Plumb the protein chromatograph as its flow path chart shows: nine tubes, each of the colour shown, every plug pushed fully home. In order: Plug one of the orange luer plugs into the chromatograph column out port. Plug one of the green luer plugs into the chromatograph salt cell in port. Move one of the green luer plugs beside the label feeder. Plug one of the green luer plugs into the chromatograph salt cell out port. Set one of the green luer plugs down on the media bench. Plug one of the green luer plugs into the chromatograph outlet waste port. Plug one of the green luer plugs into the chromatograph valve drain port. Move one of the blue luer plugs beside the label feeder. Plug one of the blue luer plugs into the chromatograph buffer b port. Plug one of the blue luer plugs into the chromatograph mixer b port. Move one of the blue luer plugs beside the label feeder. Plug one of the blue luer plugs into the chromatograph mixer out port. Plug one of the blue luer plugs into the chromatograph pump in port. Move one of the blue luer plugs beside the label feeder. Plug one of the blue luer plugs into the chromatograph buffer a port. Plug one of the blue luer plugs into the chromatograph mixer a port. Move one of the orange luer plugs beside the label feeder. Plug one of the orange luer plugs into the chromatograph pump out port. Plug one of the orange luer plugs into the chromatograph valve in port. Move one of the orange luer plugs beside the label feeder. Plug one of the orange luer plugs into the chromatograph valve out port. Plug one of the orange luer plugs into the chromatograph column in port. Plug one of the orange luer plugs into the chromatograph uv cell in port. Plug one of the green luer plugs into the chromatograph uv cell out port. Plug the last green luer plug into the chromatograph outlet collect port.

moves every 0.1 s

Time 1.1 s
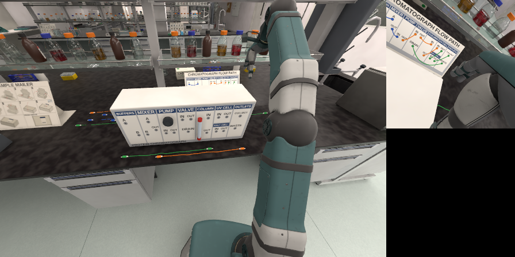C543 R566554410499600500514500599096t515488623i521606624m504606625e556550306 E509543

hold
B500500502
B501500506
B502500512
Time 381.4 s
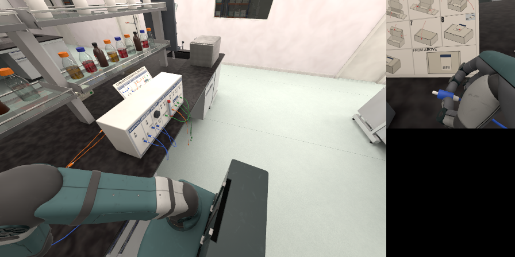C545 R341660234465567435414504551001t518534606i521556608m507544566e435555268 E434546

R510455517486511503500t502515492i501485490m500500497
R511454518486511503500t502516490i502483488m500501498
R512454519486510503500t503517490m500501498
R512454519486510503500
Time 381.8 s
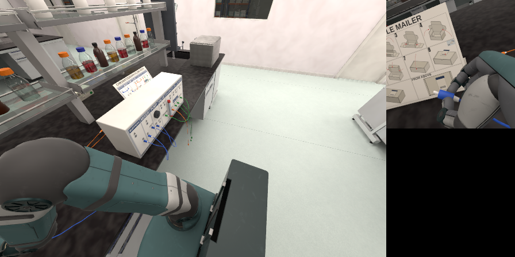C545 R346638242450549429424514563001t517534606i519556608m507545563e448544274 E434546

R511454520486510503500
R512453521487509503500
R513453521487509503500
R513454522488509503500
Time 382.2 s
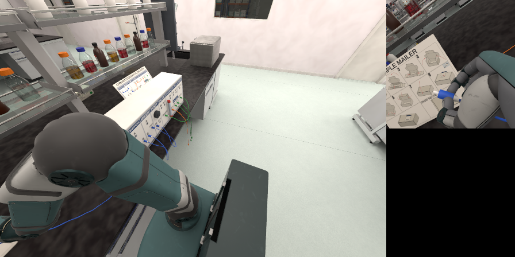C545 R351617251438532428432524570001t518534606i519556608m507545562e465536279 E434546

R512455522488508503500
R512455523489508502500
R513455523489508502500
R513454523489508503500
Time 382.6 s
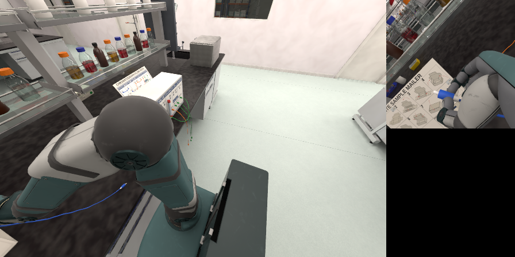C545 R356597261428518433440534573001t518534606i519556608m507545562e482532282 E434546

R510454522488508503500
R507453521488508502500
R504451519488507501500
R501450516489507501500
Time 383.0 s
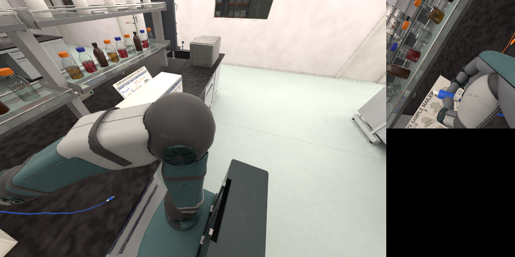C545 R358576269421504439447545572001t518534606i519556608m507545562e497531284 E434546

R497452513489506501500
R494455511489505501500
R493463508491504500500
R494472506494503500500
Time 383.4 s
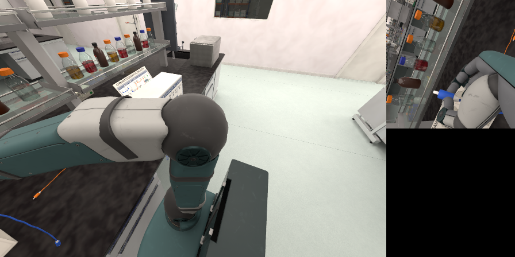C545 R356558273417496445452555568001t518534606i519556608m507545562e501532284 E434546

R497485503
R499495501
Rt502513492i503486491
Rt501509495i502490494m500500499
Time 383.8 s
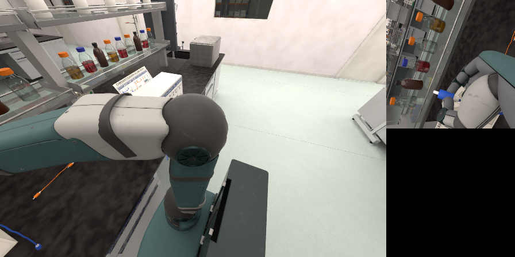C545 R355555274416495445452556568001t518534606i519556608m507545562e501532284 E434546

R500500500499500500500t501507496i502491495
R500500500
Rm500500501
hold
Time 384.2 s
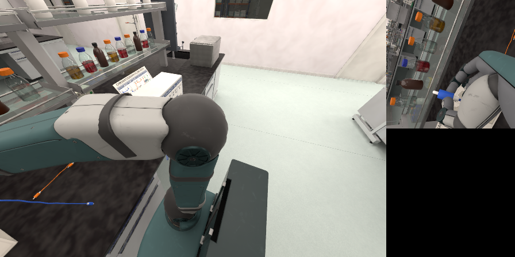C545 R355555274416495446452557567001t518534606i520556608m507545562e501532284 E434546

hold
hold
hold
hold
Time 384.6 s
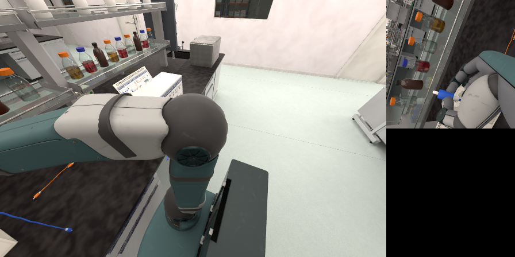C545 R355555274416495446452557567001t518534606i520556608m507545563e501532284 E434546

hold
hold
hold
hold
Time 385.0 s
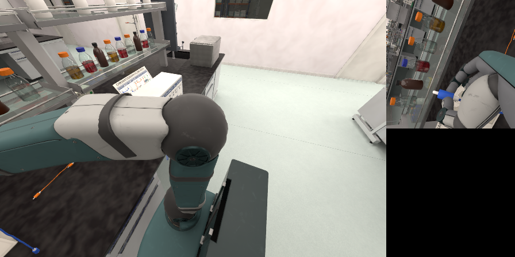C545 R355555274416495446452557567001t518534606i520556608m507545563e501532284 E434546

hold
hold
hold
hold
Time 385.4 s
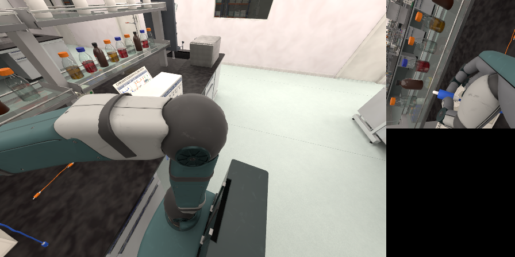C545 R355555274416495446452557567001t518534606i520556608m507545563e501532284 E434546

hold
B500500502
B500500508
B499500515
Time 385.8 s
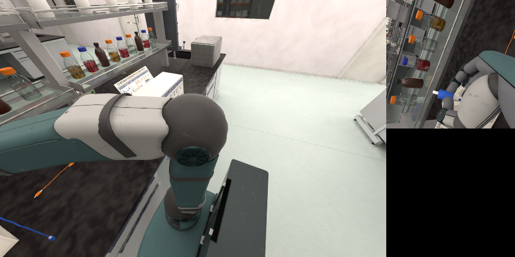C545 R355555274416495445452557567001t518534606i520556608m507545563e501532284 E434546

B499500522
R501500499 B499500528
R500500499 B498500535
B498500541
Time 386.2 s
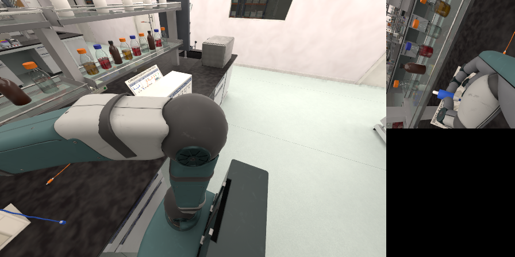C545 R355556274416495445452557567001t518534606i520556608m507545563e501532284 E434546

B498500547
R500500500 B498500552
B497500557
B497500562
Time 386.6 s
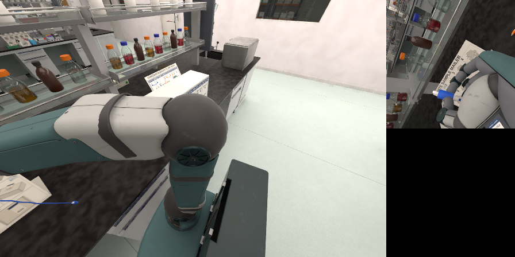C545 R355556274416495445452557567001t518534606i520556608m507545563e501532284 E434546

B497500566
R500500500 B497500570
B497500574
B496500578
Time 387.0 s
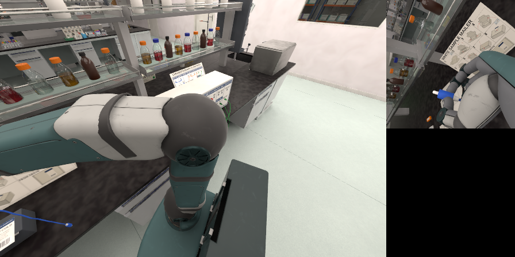C545 R355556274417495445452557567001t518534606i520556608m507545563e501532284 E434546

R500500499 B496500580
B496500582
B496500584
B496500586
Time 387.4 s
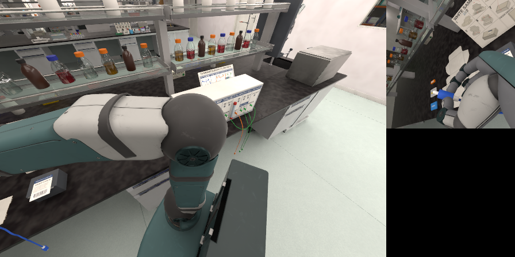C545 R355556273417495445452557567001t518534606i520556608m507545563e501532284 E434546

B496500588
B496500588
B496500587
B496500586
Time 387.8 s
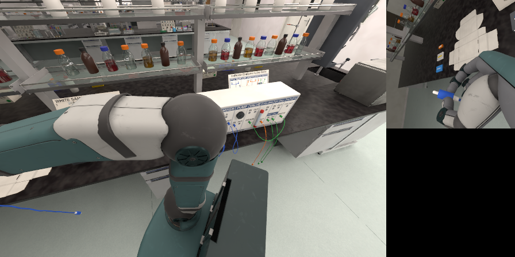C545 R355556273417494445452557567001t518534606i520556608m507545563e501532284 E434546

B496500585
B496500583
B496500581
B496500579
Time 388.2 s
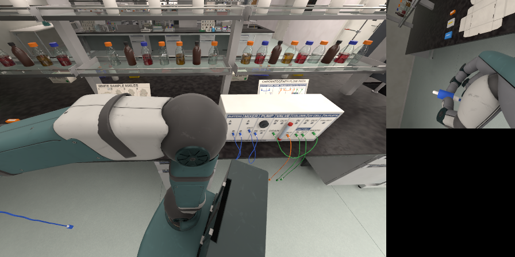C545 R355556273417494445452557567001t518534606i520556608m507545563e501532284 E434546

B497500576
B497500571
B497500567
B497500563
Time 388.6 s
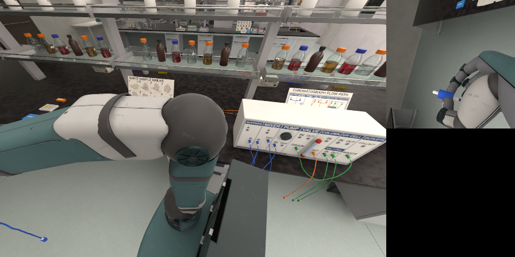C545 R355556273417494445452557567001t518534606i520556608m507545563e501532284 E434546

R501499500 B497500558
B497500552
R500500501 B497500547
B498500541
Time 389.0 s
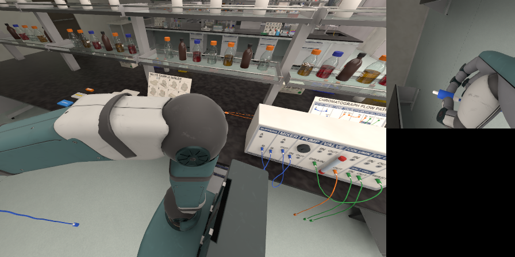C545 R355555274416494445452557567001t518534606i520556608m507545563e501532284 E434546

B498500535
B499500529
B499500523
B499500516
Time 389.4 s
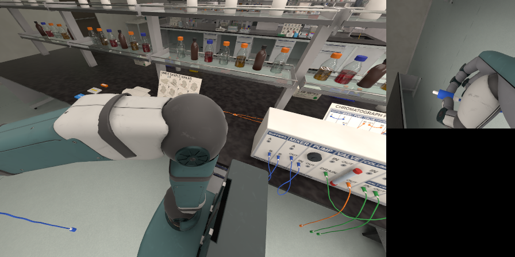C545 R355556274416495445452557567001t518534606i520556608m507545563e501532284 E434546

R500500501 B499500509
hold
hold
hold
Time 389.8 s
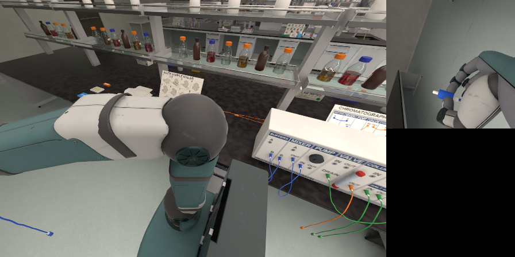C545 R355556274416495445452557567001t518534606i520556608m507545563e501532284 E434546

hold
hold
hold
hold
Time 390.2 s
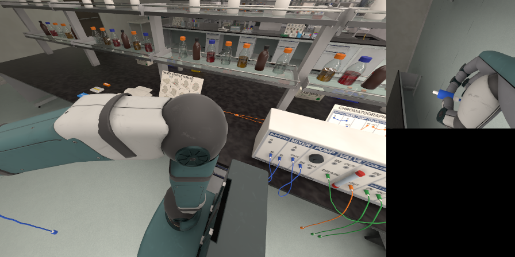C545 R355556274416495445452557567001t518534606i520556608m507545563e501532284 E434546

hold
B498500501
B492500500
B483500500
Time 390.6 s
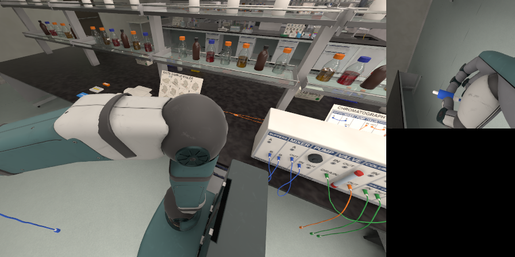C545 R355556274416495445452557567001t518534606i520556608m507545563e501532284 E434546

B474500499
B466500500
B458500499
B451500499
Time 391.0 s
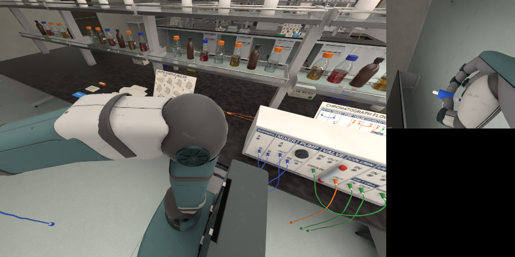C545 R355556274416495445452557567001t518534606i520556608m507545563e499532285 E434546

B445500498
B440500497
B435500497
B432500496
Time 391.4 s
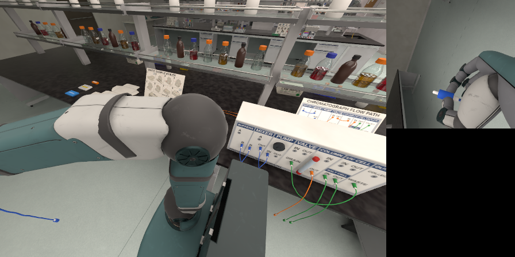C545 R355556274416495445452557567001t518534606i520556608m507545563e501532284 E434546

B429500496
B429500496
B428500496
B429500496
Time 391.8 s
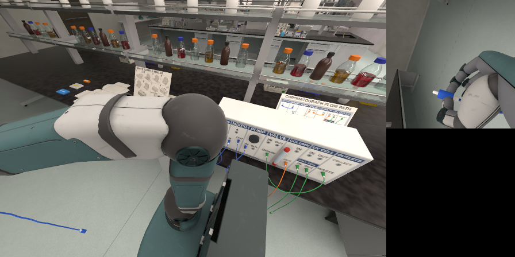C545 R355556274416495445452557567001t518534606i520556608m507545563e501532284 E434546

B431500496
B435500496
B439500496
B444500497
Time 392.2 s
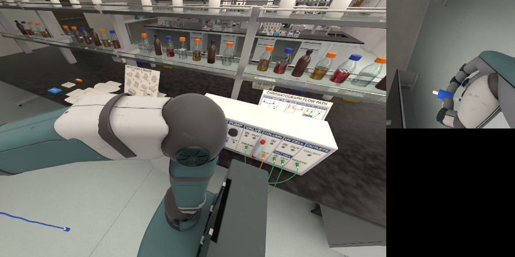C545 R355556274416495445452557567001t518534606i520556608m507545563e498532285 E434546

B449500497
B456500497
B464500498
B472500499
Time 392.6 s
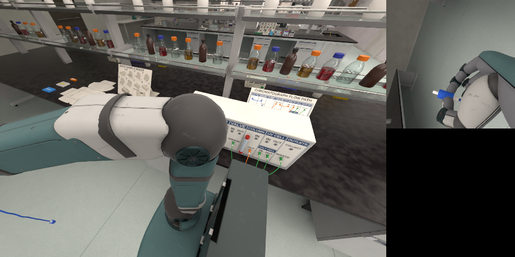C545 R355555274416494445452556567001t518534606i520556608m507545563e501532284 E434546

Rt502507496 B481500499
B489500499
hold
hold
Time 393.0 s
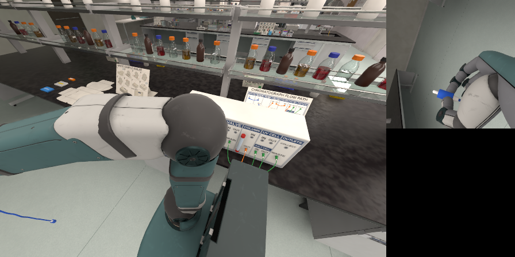C545 R355555274416495445452557567001t518534606i520556608m507545563e501532284 E434546

hold
hold
hold
hold
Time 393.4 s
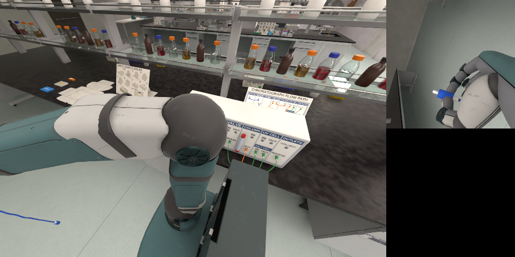C545 R355556274416495445452557567001t518534606i520556608m507545563e501532284 E434546

hold
hold
hold
hold
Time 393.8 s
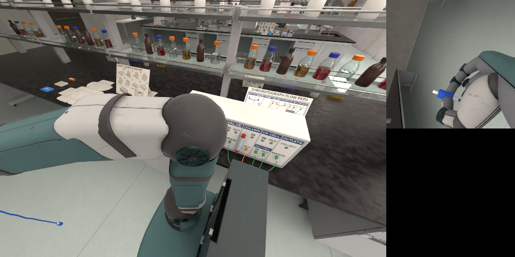C545 R355556274416495445452557567001t518534606i520556608m507545563e501532284 E434546

hold
hold
hold
hold
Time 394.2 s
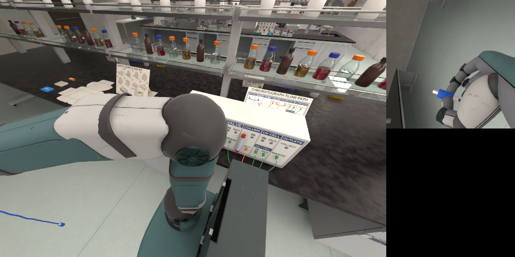C545 R355556274416495445452557567001t518534606i520556608m507545563e501532284 E434546

hold
hold
hold
hold
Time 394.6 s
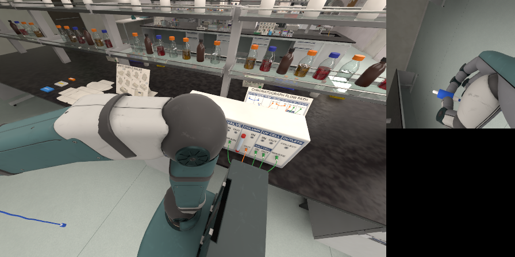C545 R355556274416495445452557567001t518534606i520556608m507545563e501532284 E434546

hold
hold
hold
hold
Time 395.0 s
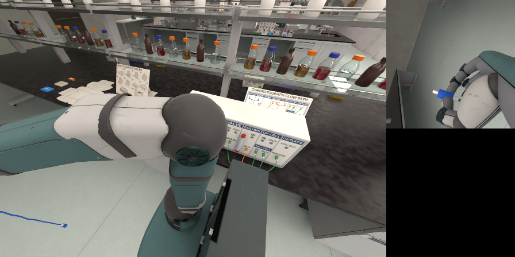C545 R355556274416495445452557567001t518534606i520556608m507545563e501532284 E434546

hold
hold
hold
hold
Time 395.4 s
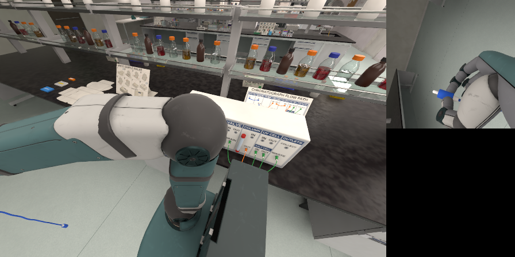C545 R355556274416495445452557567001t518534606i520556608m507545563e501532284 E434546

hold
hold
hold
hold
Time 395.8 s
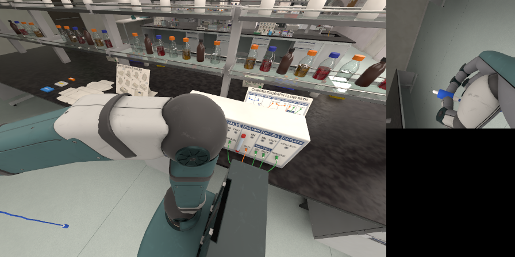C545 R355556274416495445452557567001t518534606i520556608m507545563e501532284 E434546

hold
hold
hold
hold
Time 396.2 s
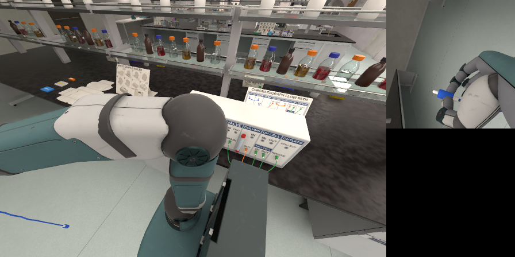C545 R355556274416495445452557567001t518534606i520556608m507545563e501532284 E434546

hold
hold
hold
hold
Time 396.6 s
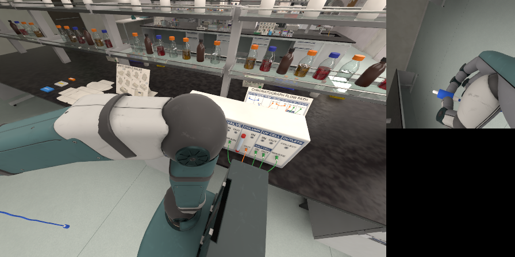C545 R355556274416495445452557567001t518534606i520556608m507545563e501532284 E434546

hold
hold
R501500502
R504501512499503498500
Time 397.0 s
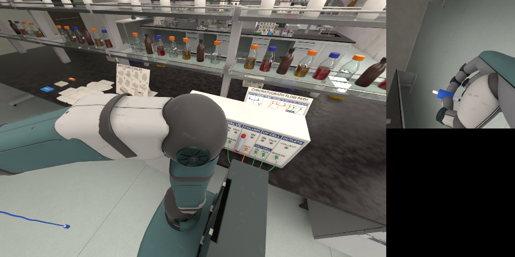C545 R356556275416495446453557568001t518534606i520556608m507545563e501532284 E434546

R507502524498506496500
R508503537497509494500
R508504546496511493500
R509504551496513493500t501509495i501490493
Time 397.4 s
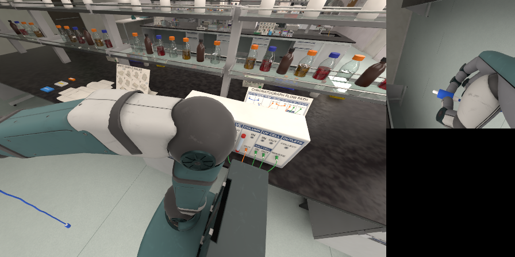C545 R359557291409500458468564570001t518534606i520556608m507545563e504532283 E434546

R512503553496513493500t501511494i501488492
R516503554495514493500t502513493i502486491
R518503553495514493500t502515492i502485490
R518504553495514493500t502516490i501483488
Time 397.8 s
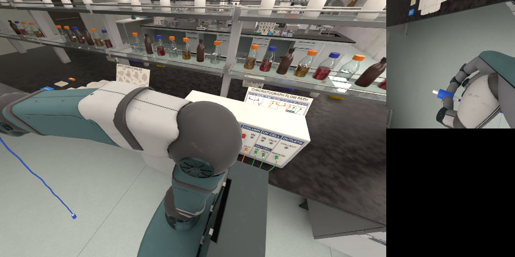C545 R365559313403507476488571570001t518534606i519556608m507545563e505532280 E434546

R518504553495514493500t503517490i503483488
R521504553495515494500
R525504551494515494500
R529504549494515494500
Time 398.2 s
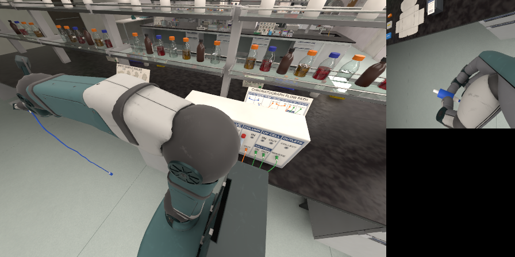C545 R374561334401515495508577564001t519534606i519556608m507545563e504532278 E434546

R531504548494515494500
R534504546493515494500
R536504544493515494500
R538504542493516495500
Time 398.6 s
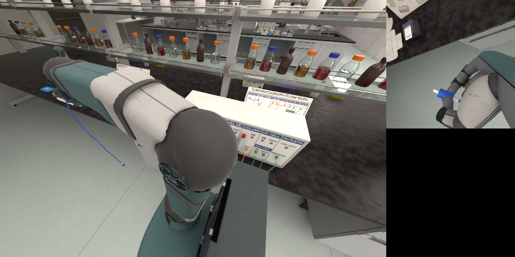C545 R386563350403522512525580554001t519534606i519556608m507545563e503532276 E434546

R540505540493516495500
R543504538493516495500
R545504535492516495500
R547504532492516496500
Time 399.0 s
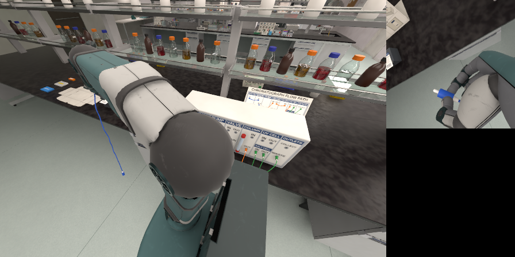C545 R405565367411532532542583535001t519534606i519556608m507545563e501532274 E434546

R548505530492516496500
R550504527492517497500
R551504525492517497500
R552504523492517497500
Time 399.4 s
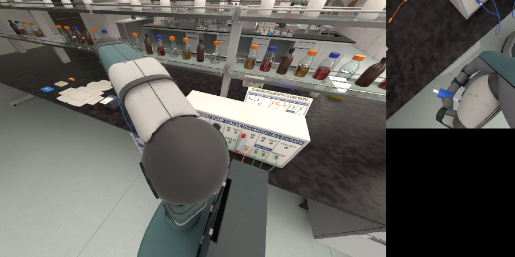C545 R426567378422540548552584514001t519534606i519556608m507545563e500532273 E434546

R553505521492517497500
R553505519492517497500
R554505517492517498500
R552513514492516498500t501517490
